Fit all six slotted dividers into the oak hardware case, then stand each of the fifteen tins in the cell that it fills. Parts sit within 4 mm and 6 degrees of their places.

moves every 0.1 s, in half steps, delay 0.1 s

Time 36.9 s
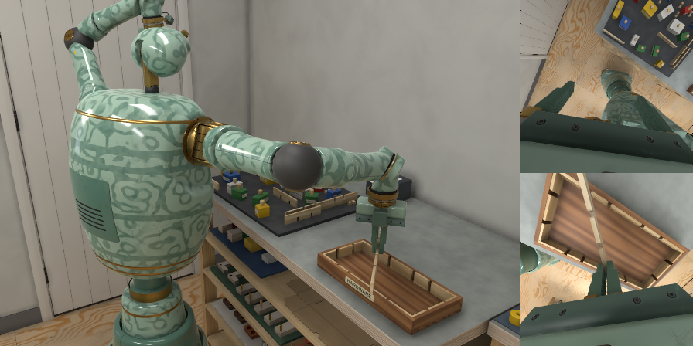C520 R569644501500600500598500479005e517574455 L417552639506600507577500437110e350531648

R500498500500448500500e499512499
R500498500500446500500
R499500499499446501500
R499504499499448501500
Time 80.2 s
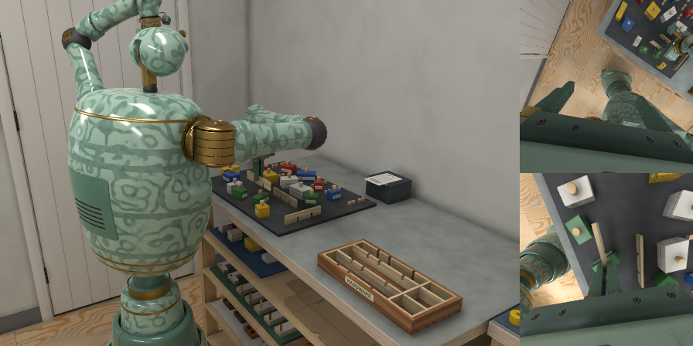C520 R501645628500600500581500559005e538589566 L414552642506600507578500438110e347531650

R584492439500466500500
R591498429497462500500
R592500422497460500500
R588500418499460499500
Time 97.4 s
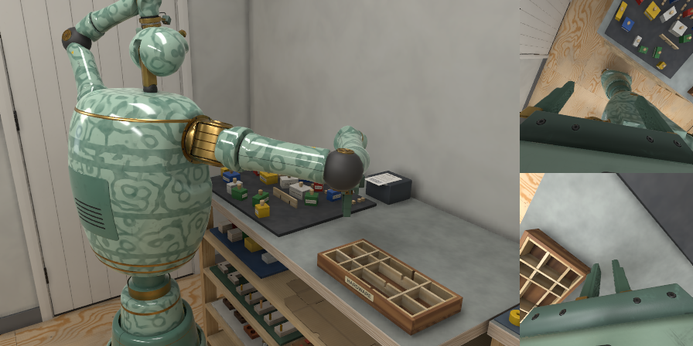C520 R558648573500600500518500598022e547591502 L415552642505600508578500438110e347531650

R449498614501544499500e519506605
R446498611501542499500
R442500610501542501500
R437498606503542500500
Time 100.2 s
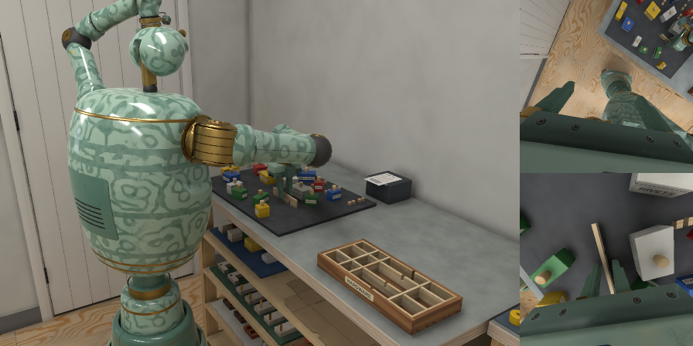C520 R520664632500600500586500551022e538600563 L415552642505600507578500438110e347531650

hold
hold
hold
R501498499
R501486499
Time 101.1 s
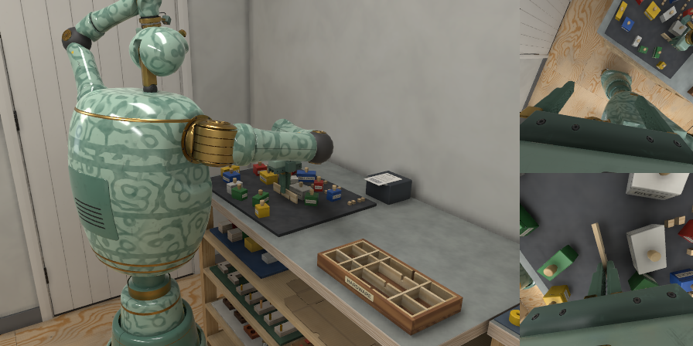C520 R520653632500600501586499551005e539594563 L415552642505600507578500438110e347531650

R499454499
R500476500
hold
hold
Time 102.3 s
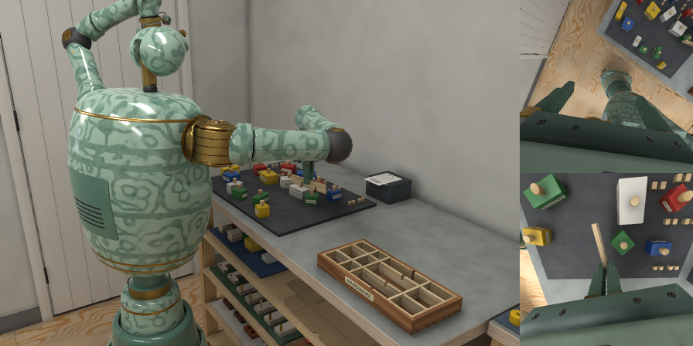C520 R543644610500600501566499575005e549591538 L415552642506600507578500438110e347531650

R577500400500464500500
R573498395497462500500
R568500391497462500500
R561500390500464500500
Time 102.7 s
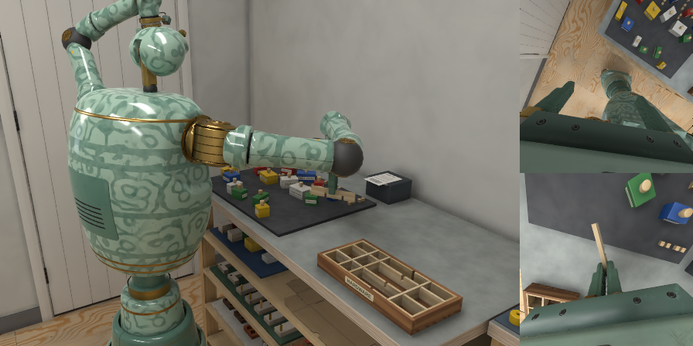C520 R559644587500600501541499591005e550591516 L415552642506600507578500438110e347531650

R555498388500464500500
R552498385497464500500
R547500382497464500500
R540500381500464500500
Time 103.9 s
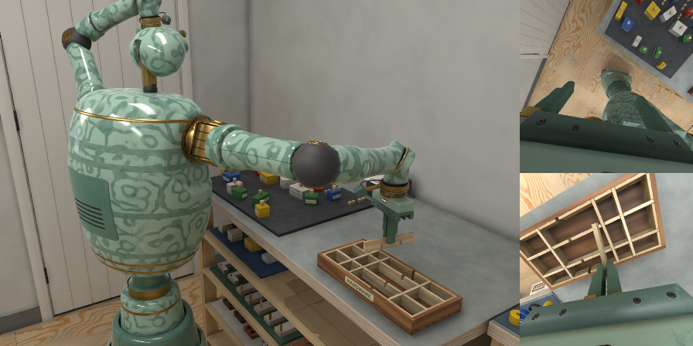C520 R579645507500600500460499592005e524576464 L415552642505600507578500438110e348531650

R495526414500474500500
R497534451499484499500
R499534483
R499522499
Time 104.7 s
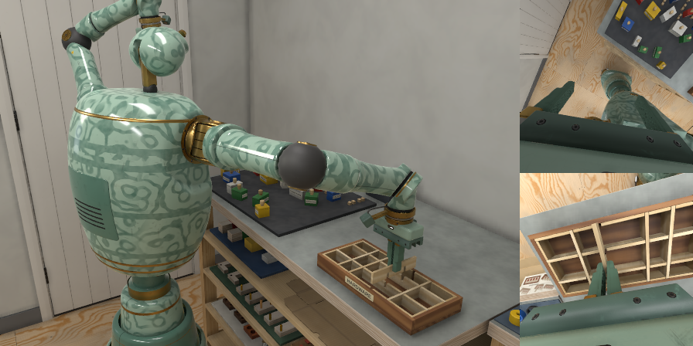C520 R579653495500600500449500586005e520575461 L415552642506600507578500438110e347531650

R503504503503500494500
R503508506508502488500
R502510504
R500510500
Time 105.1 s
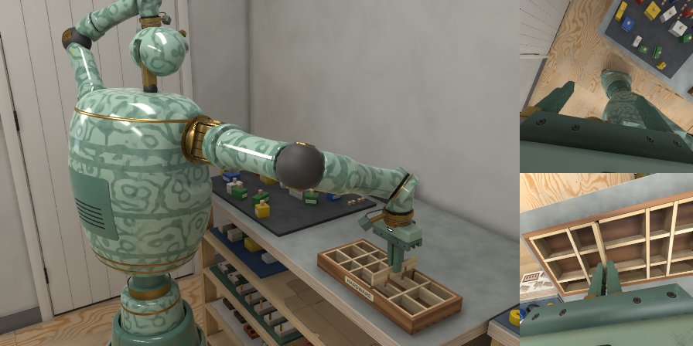C520 R579654496505600504450499587005e518575460 L415552642505600507578500438110e348531650

R500510500
R497508497
R493502496
R494500497
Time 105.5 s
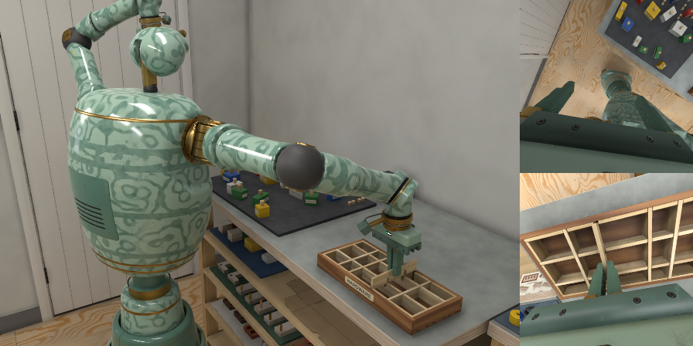C520 R579656496506600504450500587005e518575460 L415552642505600507578500438110e348531650

R499502499499500501500
R500506500496500504500
R501508501495500509500
R501508501496500507500
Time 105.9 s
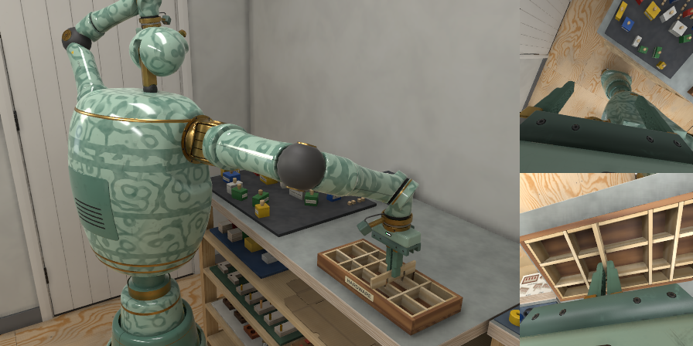C520 R579657496502600501450500587005e520576462 L415552642505600507578500438110e347531650

R500510500499500504500
R499512499499500501500
R500510500
R500510500
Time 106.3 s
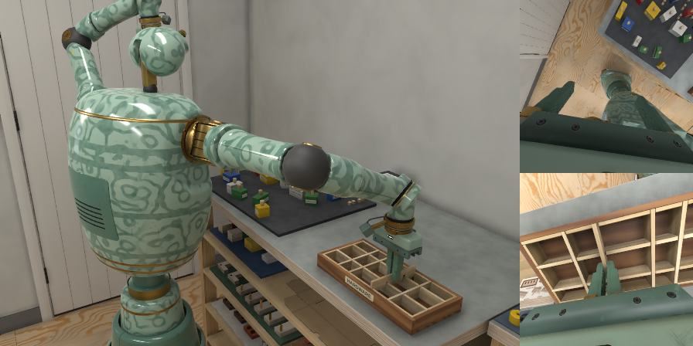C520 R579660496500600500450500587005e522577463 L415552642505600507578500438110e347531650

R500510500
R500510500
R499510499
R499510499
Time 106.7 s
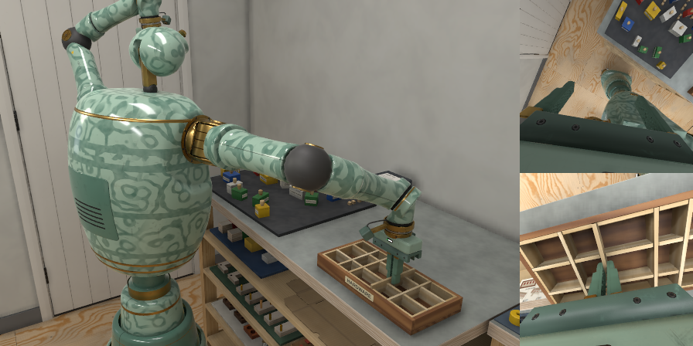C520 R579663496500600500450500586005e523577463 L415552642505600507578500438110e347531650

R500508500
R500504500500500500513
R500502500
hold
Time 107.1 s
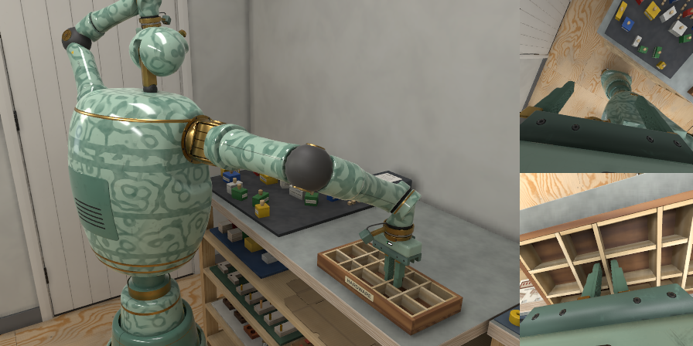C520 R579664496500600500450500586018e523577464 L415552642505600507578500438110e347531650

hold
R500494500
R500472500
R499446504500502500510e484494488
R501432528500506500500e496500496
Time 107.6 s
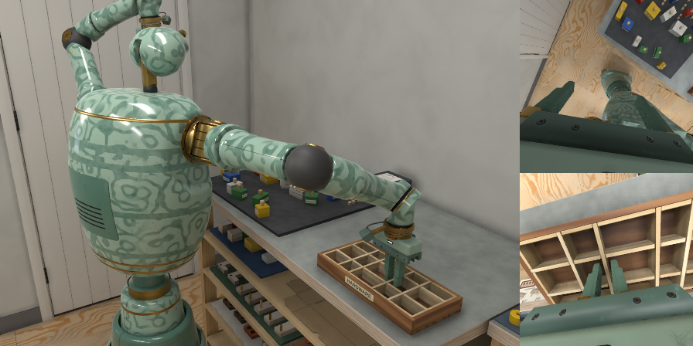C520 R579660496500600500450500587020e522576462 L415552642505600507578500438110e348531650

R506434558500510500500
R507458589500516500500
R505486612501522501500
R499498622501524501500
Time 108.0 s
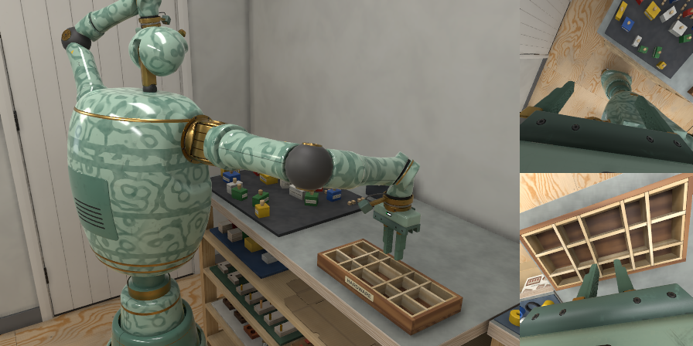C520 R580648514500600500461500592028e528578468 L415552642505600507578500438110e347531650

R490500622500524500500
R483500621500522500500
R477500621500522500500
R472500618501524499500
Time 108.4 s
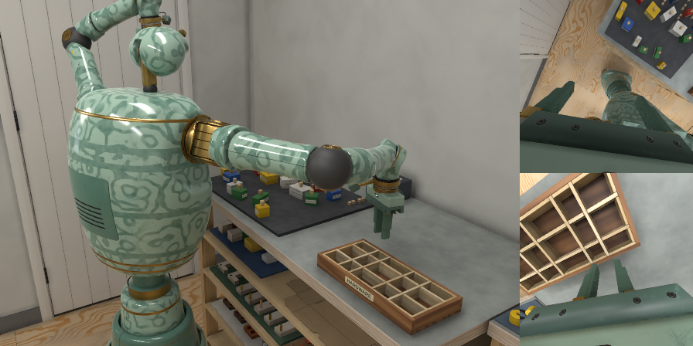C520 R578648537500600500475500597028e539584481 L415552642505600507578500438110e347531650

R466498616501524499500
R457498611500524500500
R450498609500524500500
R446500608501522499500
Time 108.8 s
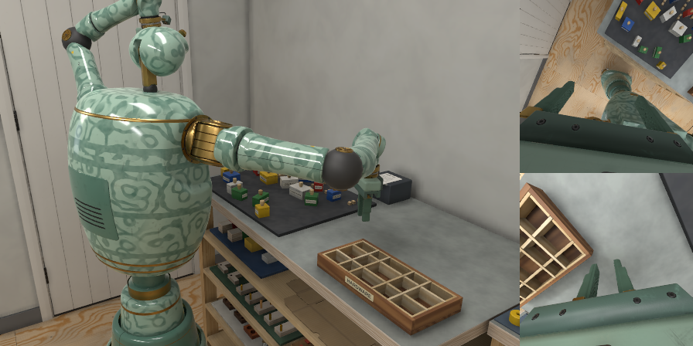C520 R570648562500600500493500600028e546590497 L415552642505600507578500438110e347531650

R440500605501522499500
R433498599500524500500e517506581
R426498598501524501500e513500586
R423498592503522500500
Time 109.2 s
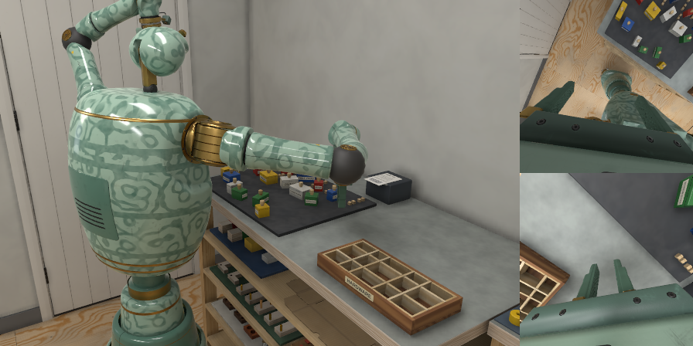C520 R556648585500600500511500599028e550592516 L415552642505600507578500438110e348531650

R418498588501522499500
R412500582500524500500
R408500578501524501500
R404498571503524500500
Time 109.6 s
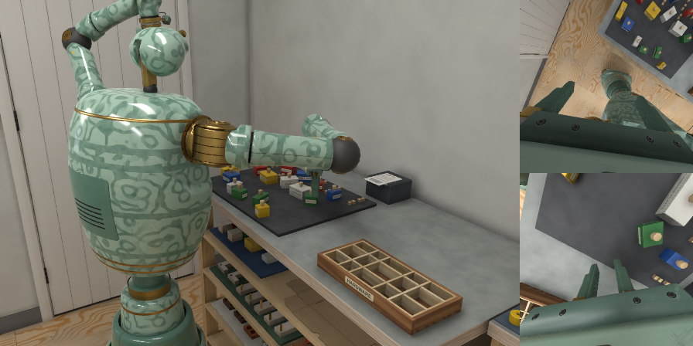C520 R538648604500600500528500596028e549592536 L415552642505600507578500438110e348531650

R400498566500522500500
R397498560500522500500
R394500555501522501500
R403500543503520500500
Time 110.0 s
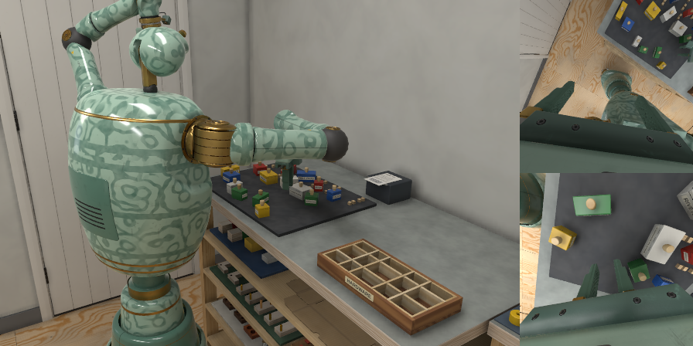C520 R516648619501600499545500589028e543590556 L415552642505600507578500438110e348531650

R416502531503518500500
R440506521501514501500
R461510513500508503500
R482508505
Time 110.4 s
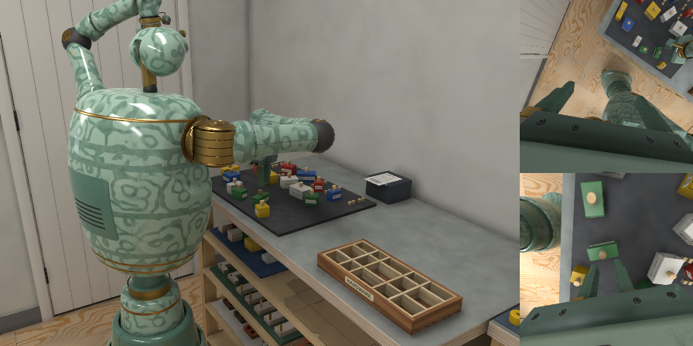C520 R499650625500600500556500583028e538590566 L415552642505600507578500438110e348531650

R494502500500500500500
hold
hold
R500510497501502501500
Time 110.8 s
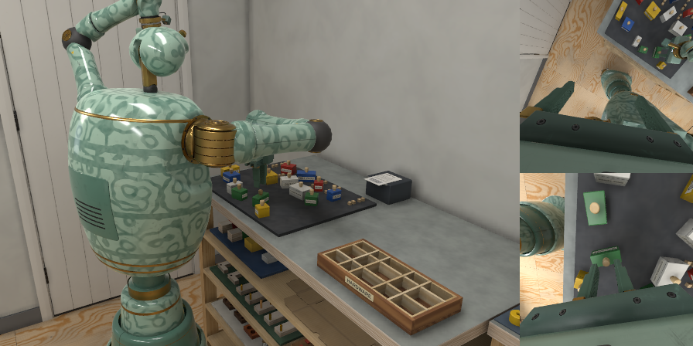C520 R498650625500600500556500583028e538590566 L415552642505600507578500438110e348531650

R501522496
R501530496
R500532497
R500522500
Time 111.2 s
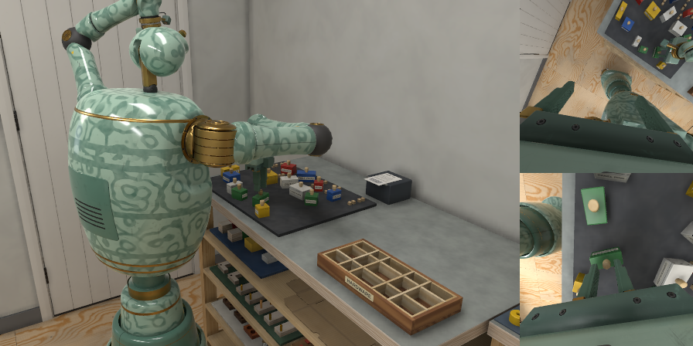C520 R498655625500600500557500582028e538594565 L415552642505600507578500438110e348531650

R500512500
hold
hold
R500498500500500500472
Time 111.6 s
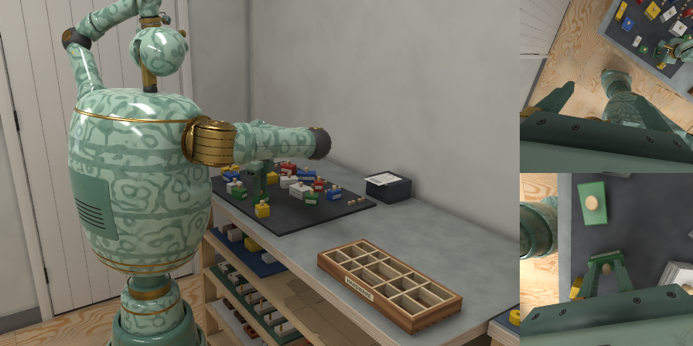C520 R498658625500600500557500582028e537595565 L415552642505600507578500438110e347531650

hold
hold
hold
R499498499
R499486499
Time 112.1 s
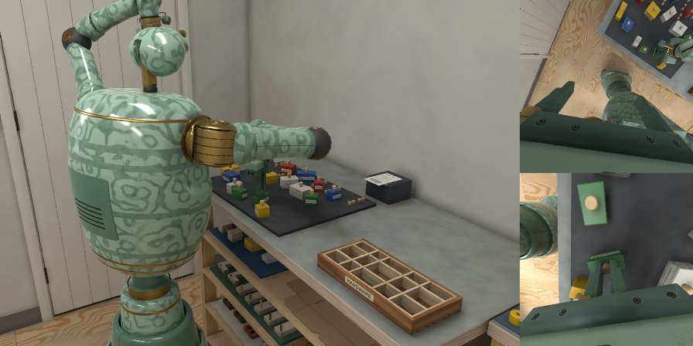C520 R498658625500600500557500582013e537595565 L415552642505600507578500438110e348531650

R500470500
R501448499
R499432499
R499436499
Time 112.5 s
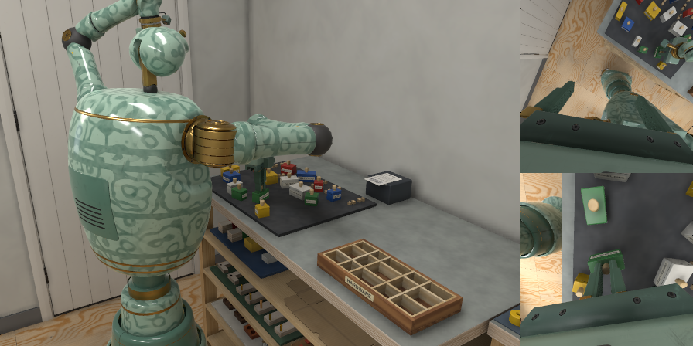C520 R498650625500600500557500583013e538588565 L415552642505600507578500438110e348531650

R500454500
R500476500
R500492500
hold
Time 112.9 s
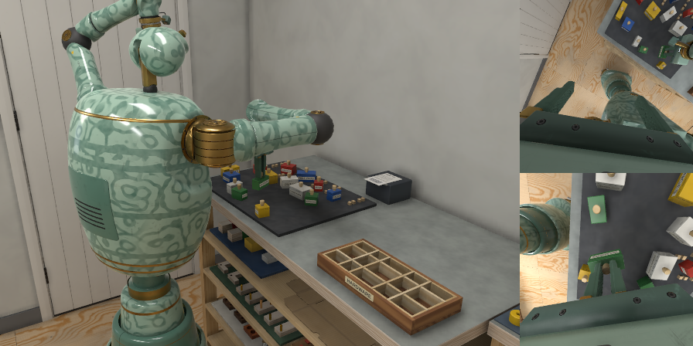C520 R498641625500600500556500583013e539584566 L415552642505600507578500438110e348531650

hold
R522490491500508500500
R549482480500518500500
R577484468500526500500
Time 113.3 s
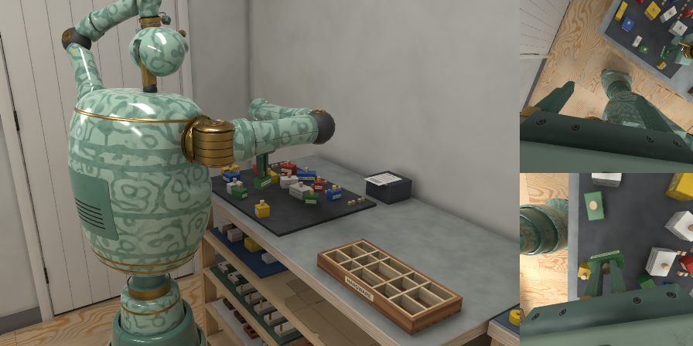C520 R503639623500600500562500579013e541582562 L414552642506600507578500438110e347531650

R597492457500532500500
R606496448500536500500
R604498441499536499500
R602498437499536499500
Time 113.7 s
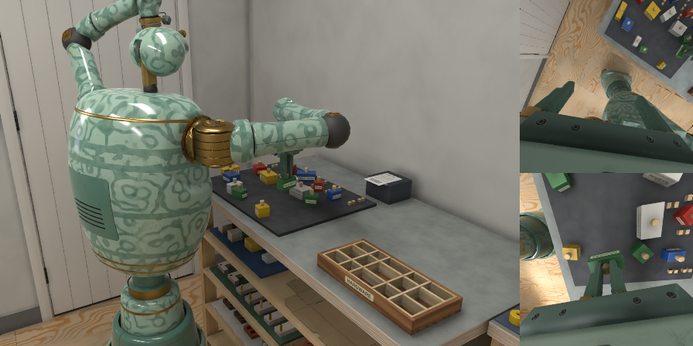C520 R526638612499600500580500560013e548581544 L415552642506600507578500438110e347531650

R601498433500536500500
R596500429500536500500
R592500424499538499500
R591498420499538499500
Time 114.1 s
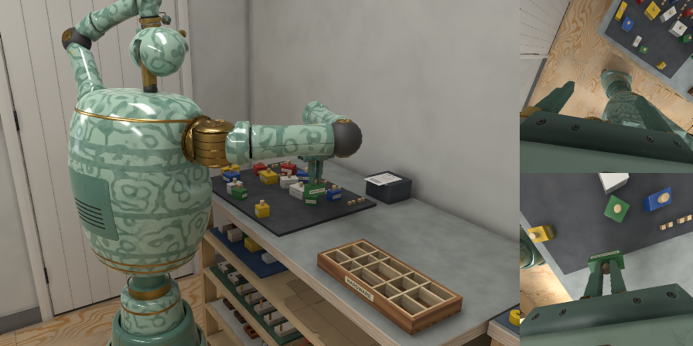C520 R547639597499600501594500535013e551581525 L415552642506600507578500438110e347531650

R586498416499536499500
R583500411499538499500
R577500411499536499500
R575498408499536499500
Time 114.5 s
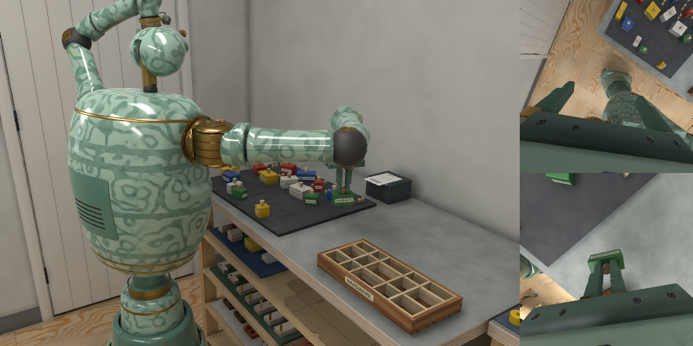C520 R568639575500600500600500504013e549582508 L415552642506600507578500438110e347531650

R571498403499536499500
R567498401500536500500
R563498397500538500500
R559498396499538499500
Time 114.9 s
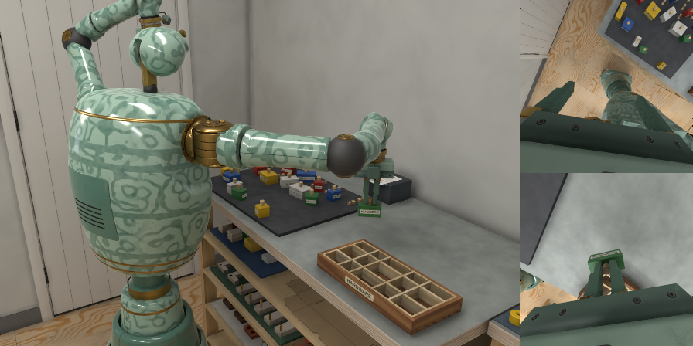C520 R582638553499600501597501475013e545582494 L415552642506600507578500438110e347531650

R553498393499536499500
R548500389499536499500
R544500391499536499500
R540498390499536499500
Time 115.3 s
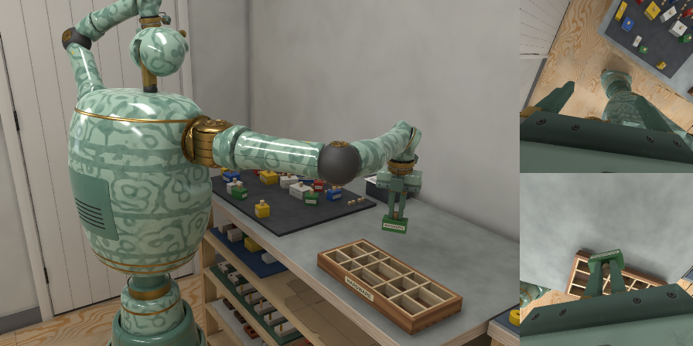C520 R592639532500600500588500452013e540583483 L415552642506600507578500438110e347531650

R535498386499538499500
R530498383499538499500
R524498383500536500500
R518500383500536500500
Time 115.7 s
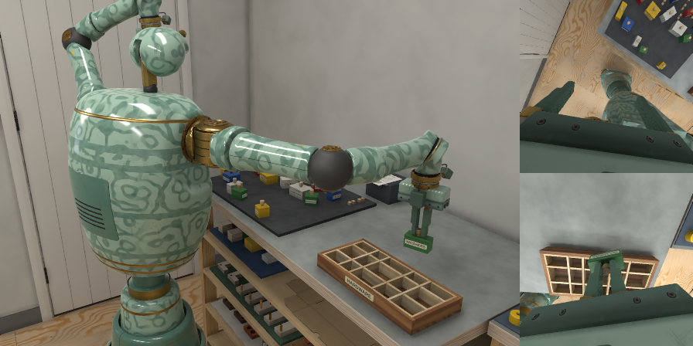C520 R600638503500600501568501427013e535582475 L415552642506600507578500438110e347531650

R516504386499536499500
R511516401499530499500
R504528422499522499500e490508488 Le500500500
R501534457499512499500
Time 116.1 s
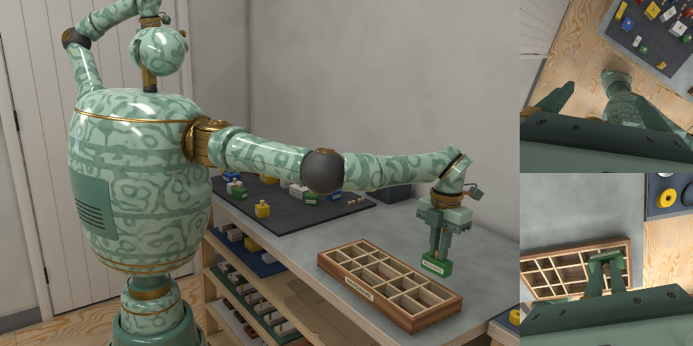C520 R602642485500600500553500415013e531583471 L415552642506600507578500438110e347531650

R501532487499504499500
R500520500
hold
hold
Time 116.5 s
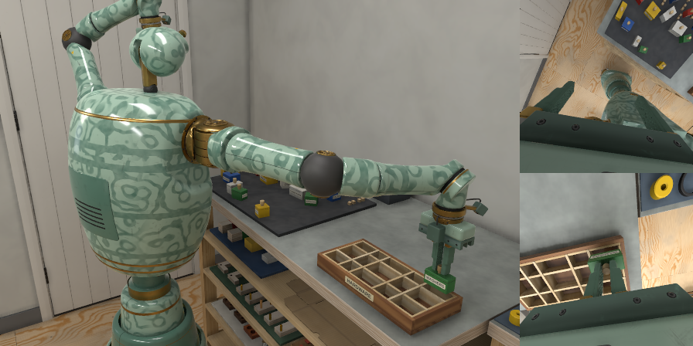C520 R602647483500600500551500414013e531583471 L415552642505600507578500438110e348531650

hold
R500502500
R499506501501502499500
R499508501
R499510501503502500500
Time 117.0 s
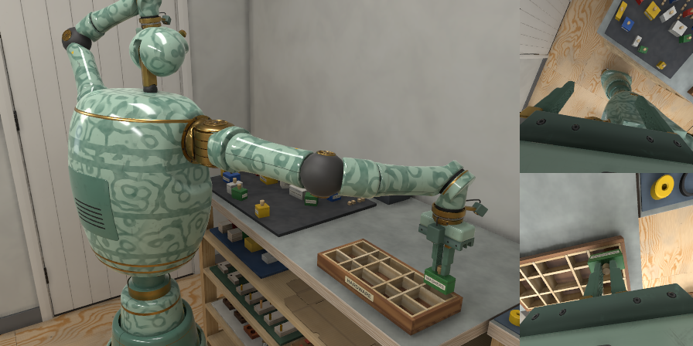C520 R602648483501600500550500414013e531583471 L415552642505600507578500438110e348531650

R499510501
R500510500501500499500
R500510500
R499508499
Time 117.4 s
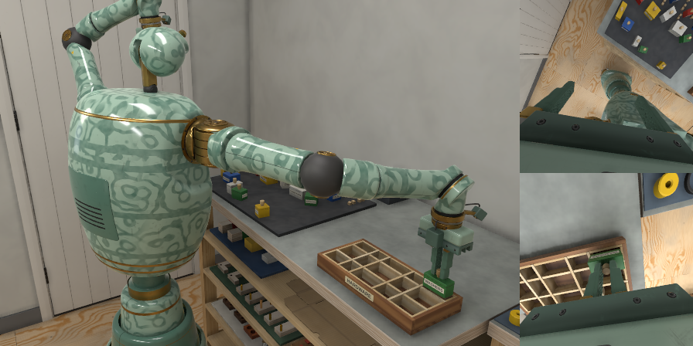C520 R602651484501600502550501413013e531584471 L415552642505600507578500438110e348531650

R500508500
R500510500
R500510500
R500510500
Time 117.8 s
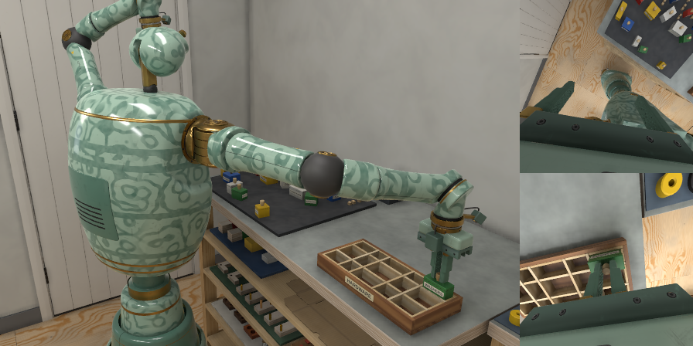C520 R602653484501600502550501413013e532584472 L415552642505600507578500438110e348531650

R499510499
R497510500
R499510501
R500510500
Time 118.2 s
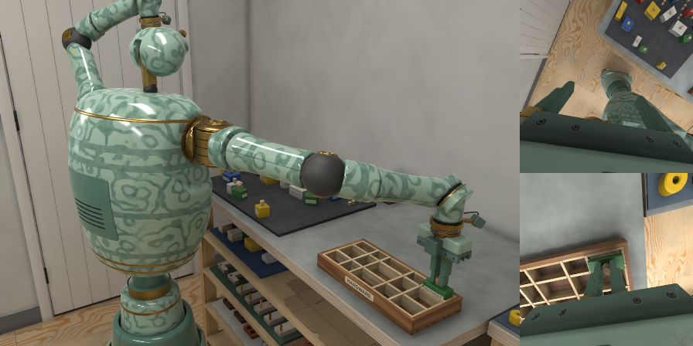C520 R602656484501600502550501413013e532584472 L415552642505600507578500438110e348531650

R500508500
R500508500
hold
R499502499500500500513
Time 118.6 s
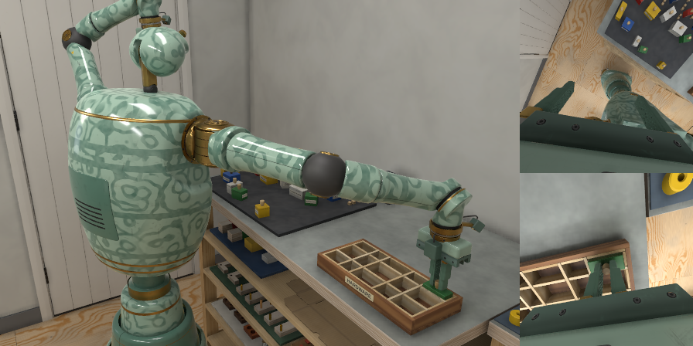C520 R602658484501600502550501413013e532584473 L415552642505600507578500438110e348531650

hold
hold
R500500500
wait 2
R497472503
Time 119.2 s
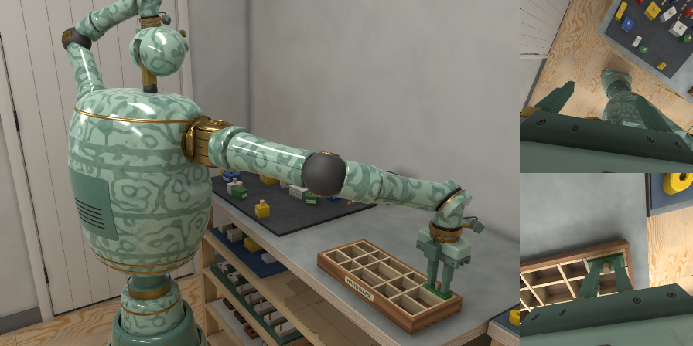C520 R602658484501600502550501413026e532584473 L415552642505600507578500438110e348531650

R495448512
R482452549
R469470589500498500500
R464486609
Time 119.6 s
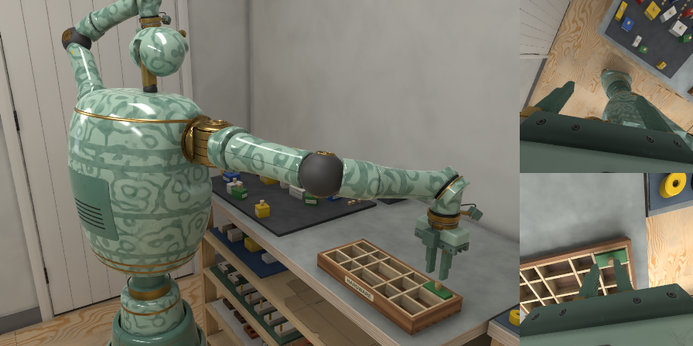C520 R599649491502600502550500413026e530583470 L415552642505600507578500438110e348531650

R460494616501498501500
R459500618501496501500
R456500618
R456500618
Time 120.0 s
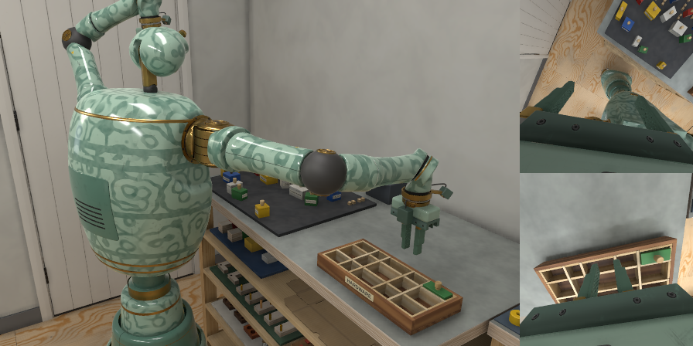C520 R589648519502600501552500415026e533583474 L415552642505600507578500438110e348531650

R456500615500498503500
R456500615501496501500
R455500613
R455500613500498500500e536502561
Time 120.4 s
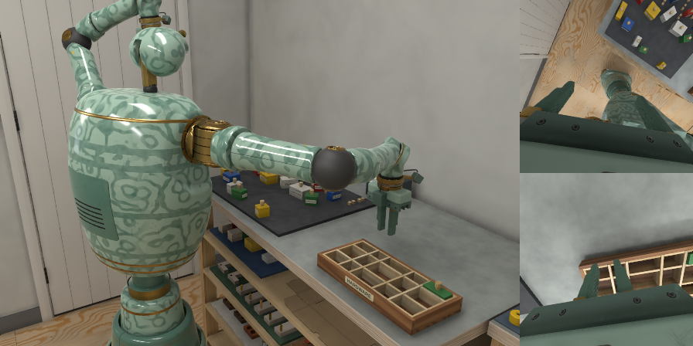C520 R581648541501600501553500415026e540584484 L415552642505600507578500438110e348531650

R455500613500496500500e537494572
R453498615e532498577
R450498612501498501500e528502578
R452500608501498501500e524500585
